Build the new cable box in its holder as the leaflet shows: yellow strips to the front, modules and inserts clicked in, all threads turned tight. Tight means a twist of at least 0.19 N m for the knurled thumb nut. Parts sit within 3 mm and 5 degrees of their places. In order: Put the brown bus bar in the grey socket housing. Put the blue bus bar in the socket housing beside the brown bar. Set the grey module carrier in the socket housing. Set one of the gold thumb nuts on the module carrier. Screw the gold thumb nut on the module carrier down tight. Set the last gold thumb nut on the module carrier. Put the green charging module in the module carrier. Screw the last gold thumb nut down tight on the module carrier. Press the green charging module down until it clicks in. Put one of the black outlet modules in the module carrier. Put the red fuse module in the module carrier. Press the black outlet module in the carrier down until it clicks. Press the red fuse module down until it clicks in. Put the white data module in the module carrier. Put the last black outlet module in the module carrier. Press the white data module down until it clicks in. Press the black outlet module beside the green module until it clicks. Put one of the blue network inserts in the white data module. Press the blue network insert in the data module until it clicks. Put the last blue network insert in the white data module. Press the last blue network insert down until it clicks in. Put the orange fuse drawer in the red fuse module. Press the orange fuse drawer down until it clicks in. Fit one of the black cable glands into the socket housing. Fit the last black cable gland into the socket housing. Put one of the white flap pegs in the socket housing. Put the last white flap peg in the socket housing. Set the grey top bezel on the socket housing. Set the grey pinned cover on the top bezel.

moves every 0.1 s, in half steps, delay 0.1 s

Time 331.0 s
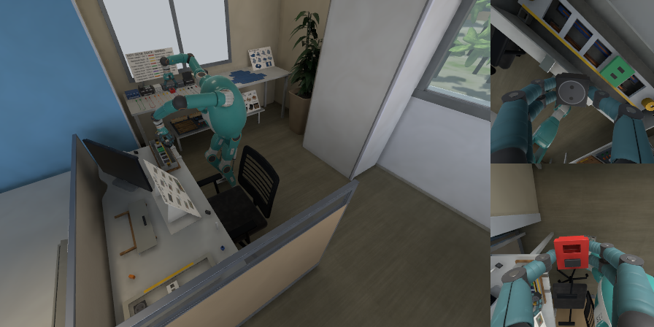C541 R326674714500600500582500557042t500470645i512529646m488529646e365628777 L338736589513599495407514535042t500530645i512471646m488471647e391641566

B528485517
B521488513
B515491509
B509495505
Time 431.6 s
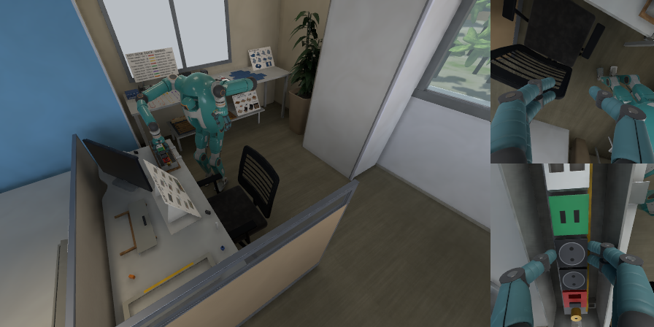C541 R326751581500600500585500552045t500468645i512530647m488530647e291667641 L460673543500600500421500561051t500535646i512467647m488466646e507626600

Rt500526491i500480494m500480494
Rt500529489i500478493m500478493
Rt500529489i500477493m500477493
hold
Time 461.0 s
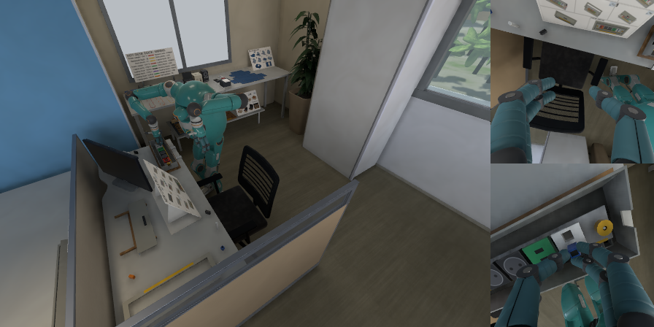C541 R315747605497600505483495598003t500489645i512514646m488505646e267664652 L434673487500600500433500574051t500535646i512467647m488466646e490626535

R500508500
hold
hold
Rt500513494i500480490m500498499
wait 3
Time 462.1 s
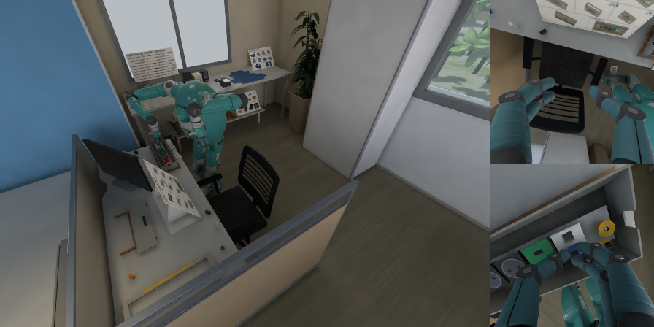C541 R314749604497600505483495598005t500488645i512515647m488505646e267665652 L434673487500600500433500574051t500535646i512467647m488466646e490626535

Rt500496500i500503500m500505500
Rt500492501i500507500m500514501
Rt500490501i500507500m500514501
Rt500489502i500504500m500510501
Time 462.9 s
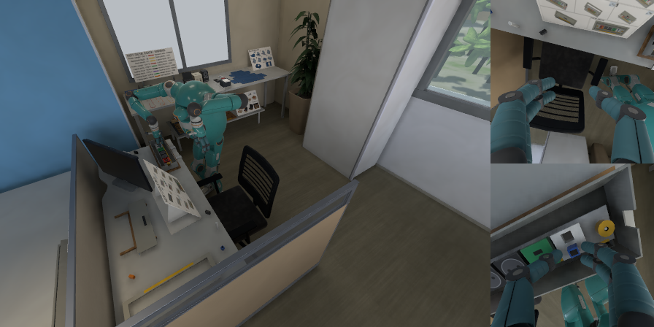C541 R314749605497600505483495598027t500476645i512520647m488520646e267665652 L434673487500600500433500574051t500535646i512467647m488466646e491626535

hold
Rt500498501
R501492498
R501478498t500499501
R496474507t500501501
R492482521t500503500
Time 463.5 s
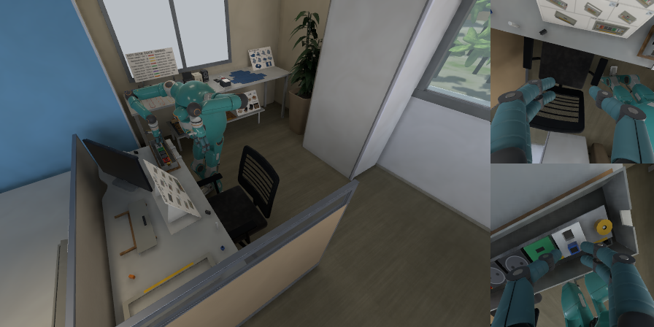C541 R315746604497600505483495598028t500475646i512520647m488520646e267664652 L434673487500600500433500574051t500535646i512467647m488466646e490626535

R493496528
R493506524t500502499
R495514516
R498522511
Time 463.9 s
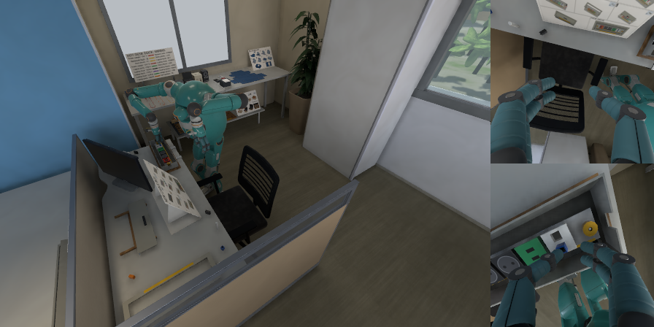C541 R313745610497600505483495598025t500478646i512520647m488520646e266662657 L434673487500600500433500574051t500535646i512467647m488466646e491626535

R498524511
Rt500500501
hold
hold
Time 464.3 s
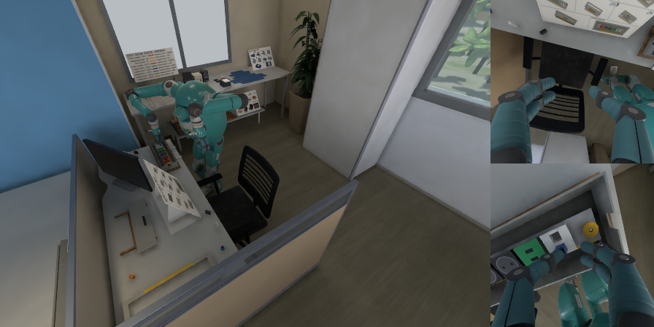C541 R313746610497600502482497598025t500478644i512520647m488520646e266662659 L434673487500600500433500574051t500535646i512467647m488466646e491626535

Rt500500502
hold
hold
R497494510507502500500t500498502i500502500m500502500e500488493
R488470509507506500500
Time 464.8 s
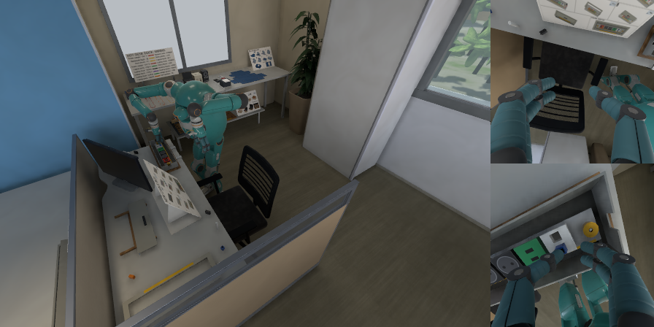C541 R313746610497600502483497598026t500477645i512520647m488520646e266662660 L434673487500600500433500574051t500535646i512467647m488466646e490626535

R454462498503520502500t500499501
R420470497501534503500t500500499
R400486492502544501500
R394498483502552501500
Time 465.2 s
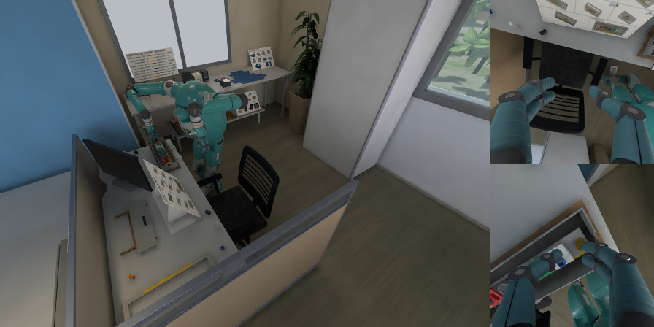C541 R300739611497600505502495600029t500476646i512522647m488522646e266655666 L434673487500600500433500574051t500535646i512467647m488466646e491626535

R394502472499558502500
R398502460498560503500e501496494
R410502444498564503500e500504469
R421500430496566502500e499514451
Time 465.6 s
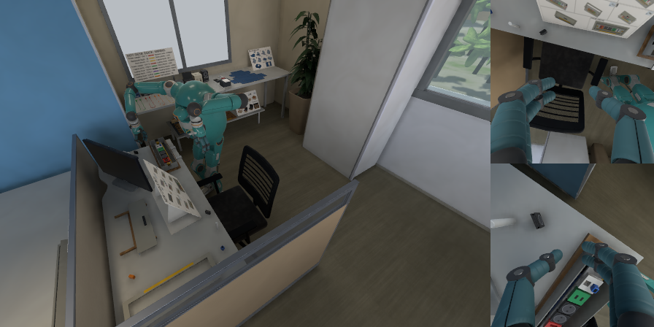C541 R277739603499600505545496589029t500477645i512522647m488522646e266653669 L434673487500600500433500574051t500535646i512467647m488466646e491626535

R437504414496566502500e502522434
R452498404496564502500e507520422
R469500419496550502500
R482504445498534503500
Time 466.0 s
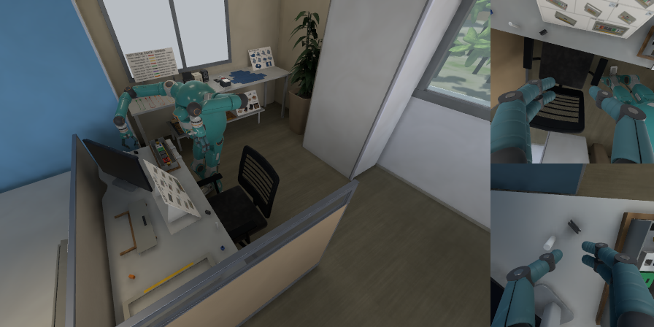C541 R265739584501600503582498557029t500477645i512522647m488522646e266657655 L434673487500600500433500574051t500535646i512467647m488466646e491626535

R490498471499518502500
hold
R500502500499500502500
R500502500
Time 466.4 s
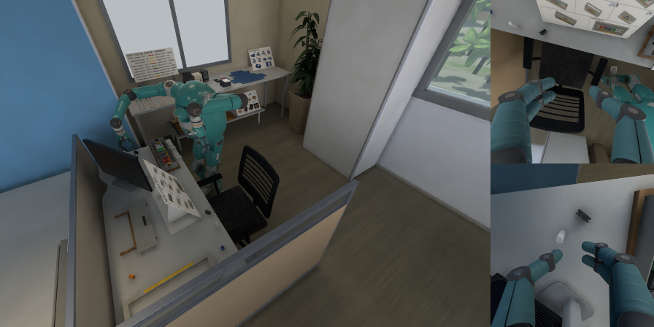C541 R263739579500600503588498547029t500477645i512522647m488522646e268659648 L434673487500600500433500574051t500535646i512467647m488466646e491626535

R500502500500500500500
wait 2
B497501497
B492503492
B485506486
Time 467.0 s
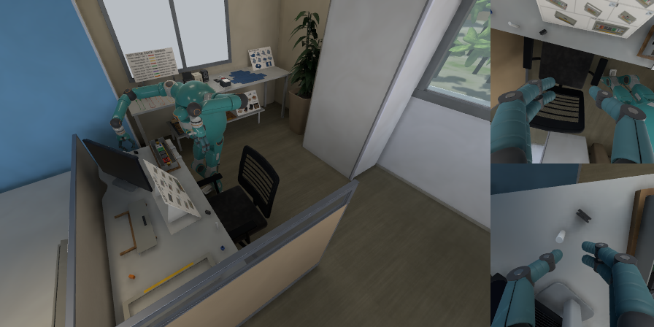C541 R263739579500600502588499547029t500477645i512522647m488522646e268659649 L434673487500600500433500574051t500535646i512467647m488466646e491626535

B479509481
B473512475
R502498501 B468514470
B462516465
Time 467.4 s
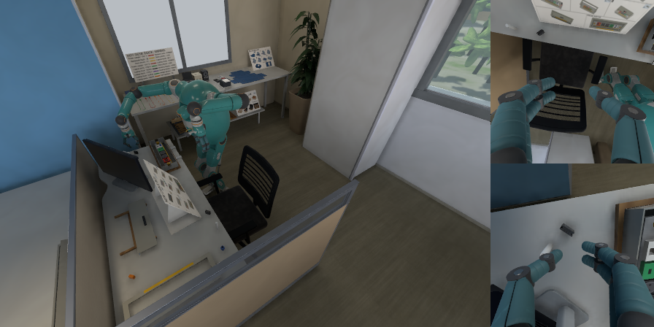C541 R268739592500600502591499542029t500477645i512522647m488522646e277659661 L434673490500600500437500578051t500535646i512467647m488466646e493626534

B458518461
B454521457
B450523453
B447524450
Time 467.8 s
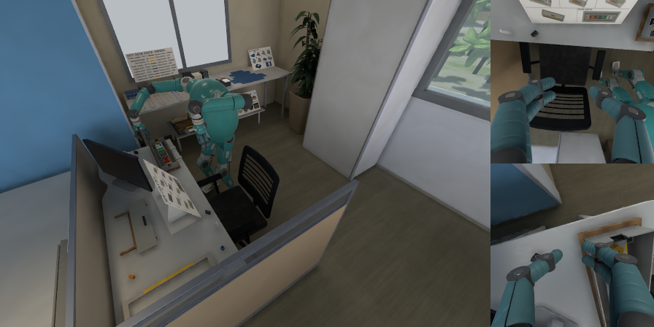C541 R282739617501600502595499531029t500477645i512522647m488522646e300659684 L434673496500600500447500585051t500535646i512467647m488466646e498626532

B443526446
B441527444
B439528442
B438529441
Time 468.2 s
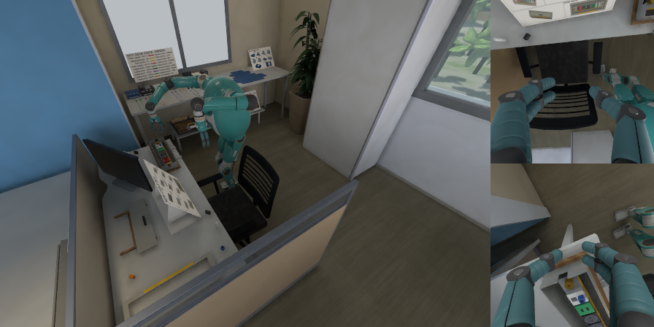C541 R306739648501600502599499515029t500477645i512522647m488522646e334659711 L436673503500600500462500592051t500535646i512467647m488466646e505626529

B436530439
B435530439
B435530439
B436530439
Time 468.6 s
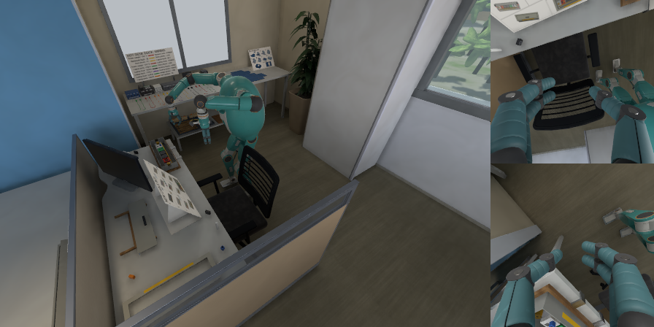C541 R338739677501600502600499496029t500477645i512522647m488522646e378659735 L439673511500600500480500598051t500535646i512467647m488466646e512626523

B437530440
B439529442
B441527444
B444525448
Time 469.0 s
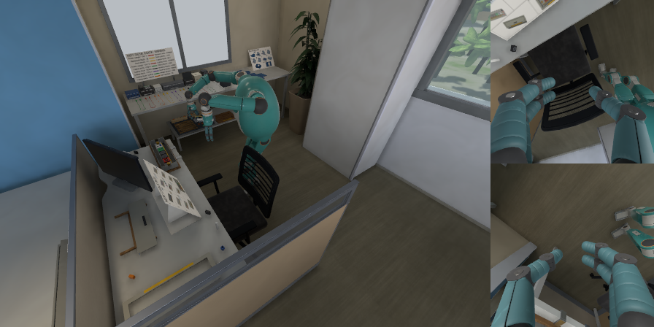C541 R375739700502600502597499478029t500477645i512522647m488522646e425659749 L444673518500600500498500600051t500535646i512467647m488466646e518626517

B448523451
B452522454
B456520458
B460517463
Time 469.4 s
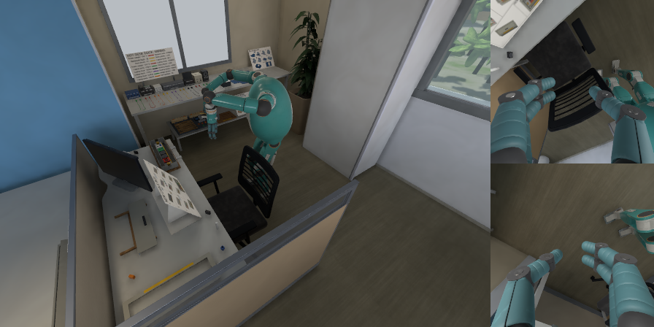C541 R410739714502600501593499463029t500477645i512522647m488522646e466659754 L449673523500600500514500599051t500535646i512467647m488466646e522626510

B465515468
B470513472
B476510477
B481508482
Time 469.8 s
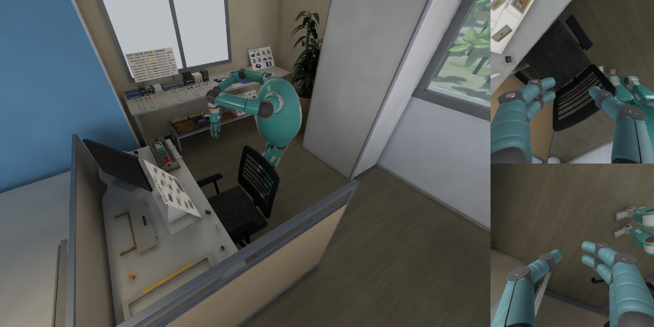C541 R433739719502600501588499453029t500477645i512522647m488522646e494659754 L453673526500600500524500597051t500535646i512467647m488466646e524626506

B487505488
B493503494
hold
B497502499
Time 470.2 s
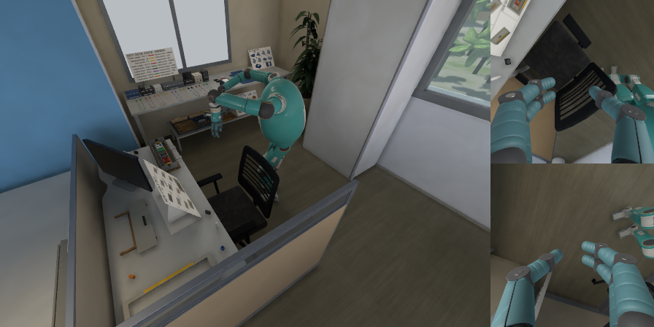C541 R443739721502600501587499450029t500477645i512522647m488522646e504659754 L455673527500600500528500596051t500535646i512467647m488466646e525626504

B493504497
B488506496
B483509495
B479511494
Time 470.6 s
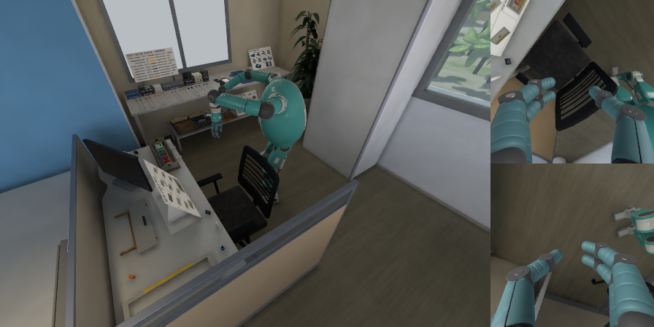C541 R445739720502600501586499449029t500477645i512522647m488522646e508659752 L456673526500600500528500596051t500535646i512467647m488466646e526626503

B475513493
B472515492
B469517491
B465518489
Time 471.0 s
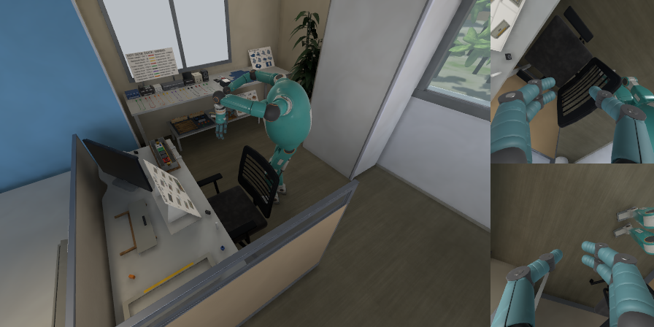C541 R457739716502600501585499447029t500477645i512522647m488522646e520659746 L463673521500600500530500595051t500535646i512467647m488466646e533626496

B462520488
B459522488
B456524487
B453526486
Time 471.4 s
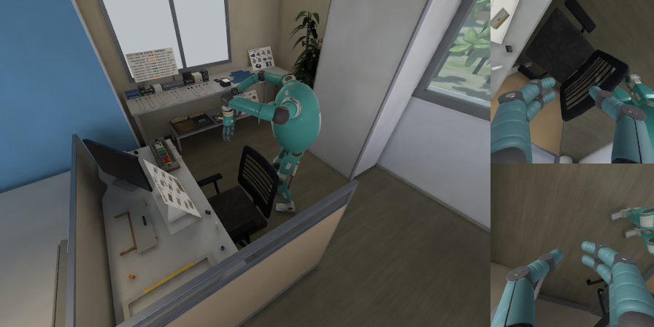C541 R475739708502600501583499444029t500477645i512522647m488522646e539659736 L475673514500600500534500594051t500535646i512467647m488466646e544626486

B450528485
B448528484
B445530483
B443531483
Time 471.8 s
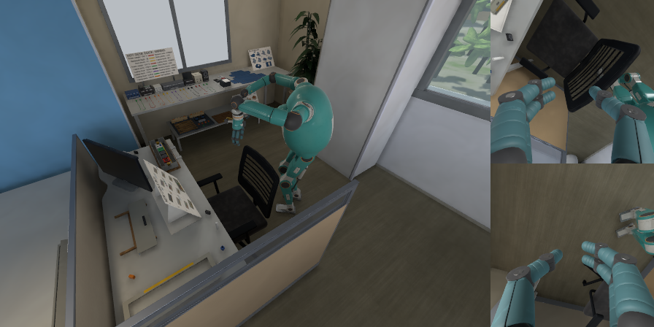C541 R499739697502600501580499441029t500477645i512522647m488522646e564659722 L490673503500600500538500592051t500535646i512467647m488466646e557626472

B442532483
B440533482
B439533481
B437534481
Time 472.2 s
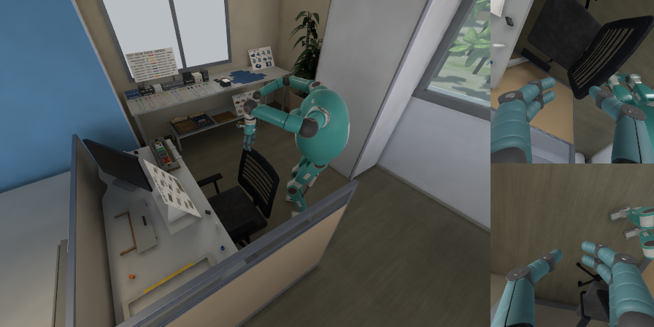C541 R526739683502600501577499436029t500477645i512522647m488522646e593659705 L507673489500600500543500590051t500535646i512467647m488466646e572626455

B437535481
B436535481
B436535480
B436535480
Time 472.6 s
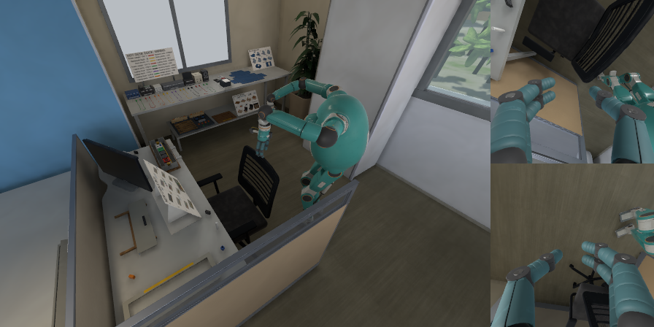C541 R555739665502600501573499432029t500477645i512522647m488522646e623659683 L524673474500600500548500588051t500535646i512467647m488466646e587626436

B436536481
B437535481
B436535481
B437534481
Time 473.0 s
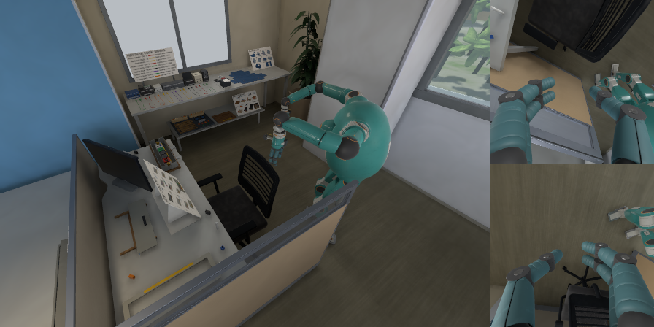C541 R583739646502600501569499428029t500477645i512522647m488522646e652659660 L540673457500600500554500584051t500535646i512467647m488466646e601626415

B438533481
B440533482
B442532483
B444531483
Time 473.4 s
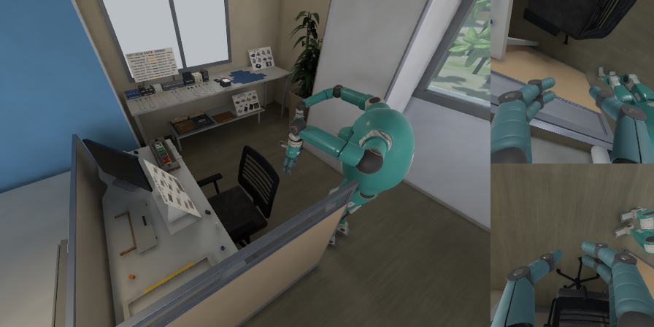C541 R610739626502600500565499424029t500477645i512522647m488522646e679659636 L556673439500600500558500581051t500535646i512467647m488466646e614626394

B446529483
B449528484
B450527485
B453526486
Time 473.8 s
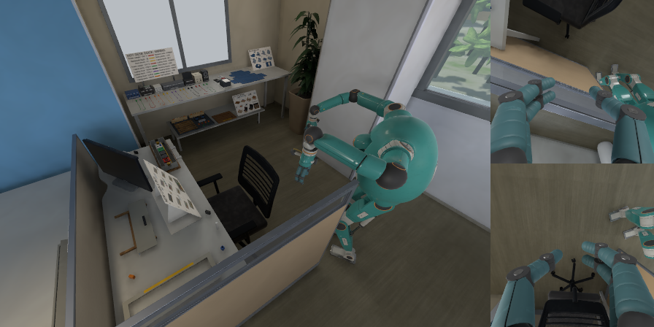C541 R631739608502600500561499420029t500477645i512522647m488522646e701659614 L568673424500600500563500578051t500535646i512467647m488466646e624626376

B456524487
B459522488
B462520489
B466518490
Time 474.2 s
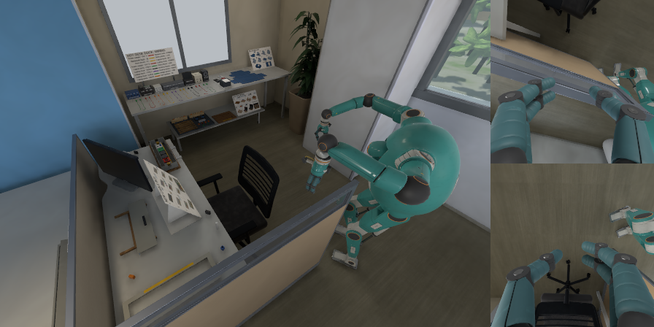C541 R648739591502600500557499418029t500477645i512522647m488522646e718659595 L577673410500600500566500575051t500535646i512467647m488466646e631626360

B470516491
B473514492
B477513493
B481511494
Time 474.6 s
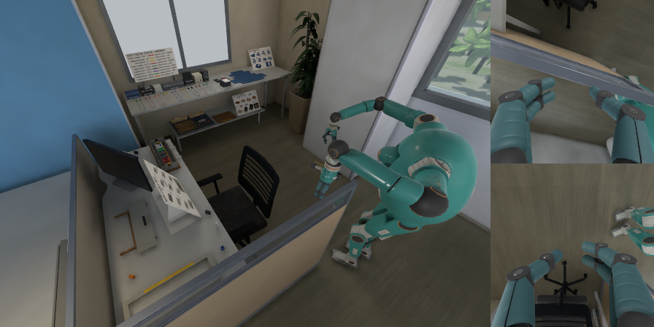C541 R659739579502600500555499416029t500477645i512522647m488522646e729659581 L583673400500600500568500573051t500535646i512467647m488466646e636626349

B485508495
B489506496
B492504498
hold
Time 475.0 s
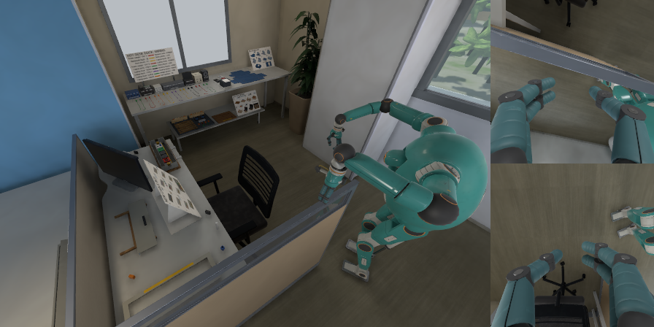C541 R665739573502600500554499416029t500477645i512522647m488522646e735659574 L586673395500600500569500572051t500535646i512467647m488466646e638626343

B497502504
B494507511
B488513520
B482519529
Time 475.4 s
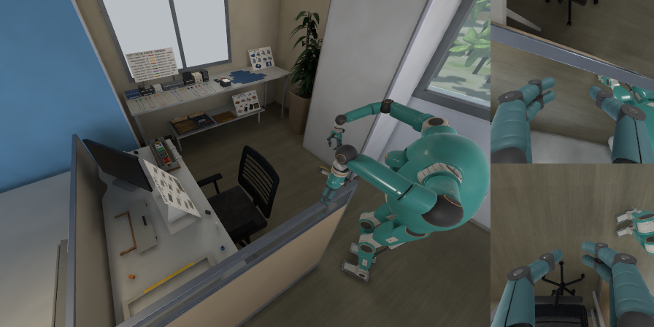C541 R664740571502600500555499416029t500477645i512522647m488522646e734659571 L588673392500600500568500573051t500535646i512467647m488466646e640626339

B476524537
B473527544
B469530549
B467532552
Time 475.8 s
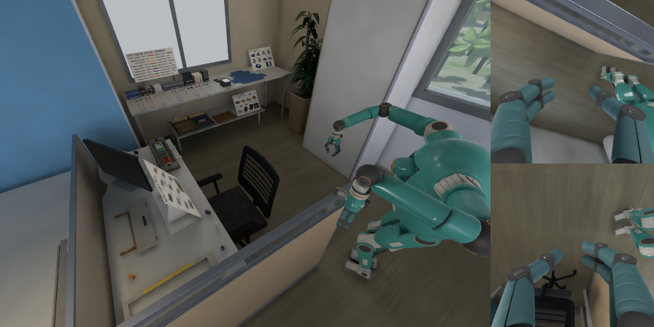C541 R653739548502600500564499423029t500477645i512522647m488522646e722659557 L597673362500600500560500580051t500535646i512467647m488466646e655626316

B467533553
B467533555
B467532553
B469530549
